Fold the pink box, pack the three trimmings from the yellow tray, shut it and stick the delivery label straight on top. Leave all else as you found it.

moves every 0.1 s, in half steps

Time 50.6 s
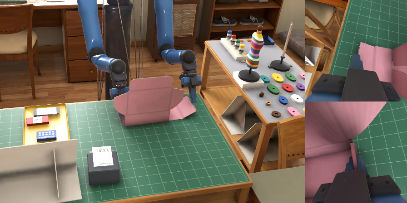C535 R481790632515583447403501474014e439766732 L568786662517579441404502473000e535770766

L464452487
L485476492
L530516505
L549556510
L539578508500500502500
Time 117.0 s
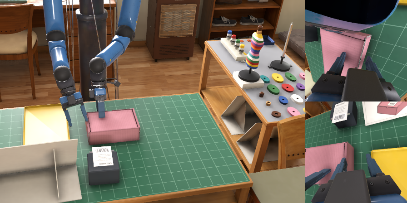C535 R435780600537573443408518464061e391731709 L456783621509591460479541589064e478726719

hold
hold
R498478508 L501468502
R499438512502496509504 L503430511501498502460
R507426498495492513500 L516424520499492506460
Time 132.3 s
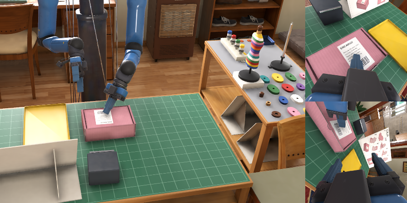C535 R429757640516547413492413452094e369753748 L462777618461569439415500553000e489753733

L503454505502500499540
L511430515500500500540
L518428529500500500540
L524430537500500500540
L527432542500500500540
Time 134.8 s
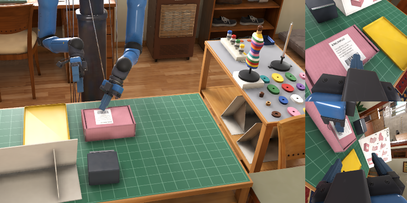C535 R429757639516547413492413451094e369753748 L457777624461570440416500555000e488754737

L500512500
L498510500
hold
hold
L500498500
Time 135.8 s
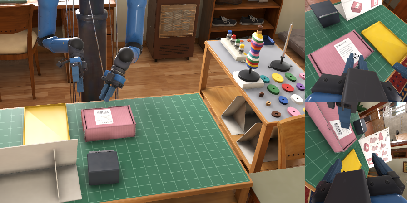C535 R429757639516547413492413451094e369753748 L459763629461570440416500555025e489755737

L536416554500500500540
L533424551502500500540
L521452532502500500540
hold
L500498500
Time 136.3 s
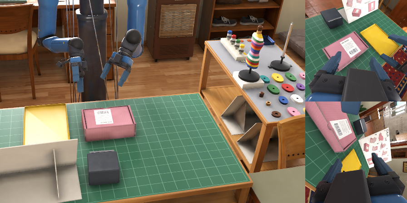C535 R429757640516547413492413451094e369753748 L466748639461570440416500554094e490755738

hold
hold
hold
hold
hold
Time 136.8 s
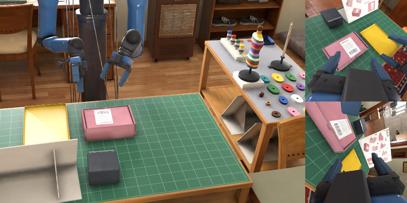C535 R429757639516547413492413451094e369753748 L466748639461570440416500554093e490755738

hold
hold
hold
hold
hold
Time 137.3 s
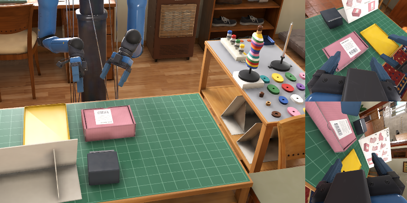C535 R429757639516547413492413451094e369753748 L466748639461570440416500554093e490755738

done
